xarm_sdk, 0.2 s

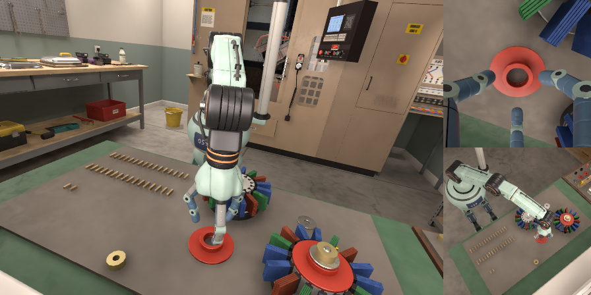R 619 247 870, 0 0 -100, 3 100 0, 64, tips 0 -40 147, 34 20 146, -35 20 146. Base. Camera 971 350 1208, -88 -26 -40, -33 94 11
arm.set_servo_cartesian([619.4, 247.2, 870.0, -179.7, -0.3, 178.6])
arm.set_gripper_position(384)
arm.move_thumb(0.0, -40.3, 146.7)
arm.move_index(34.3, 20.1, 146.2)
arm.move_middle(-35.0, 20.0, 146.4)
base.move(0.0, 0.0, 0.0)

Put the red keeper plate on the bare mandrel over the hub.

arm.set_servo_cartesian([620.7, 247.7, 855.0, -179.7, -0.3, 178.6])
arm.set_gripper_position(388)
arm.move_thumb(0.0, -39.9, 146.9)
arm.move_index(34.7, 20.2, 146.1)
arm.move_middle(-35.3, 20.1, 146.4)
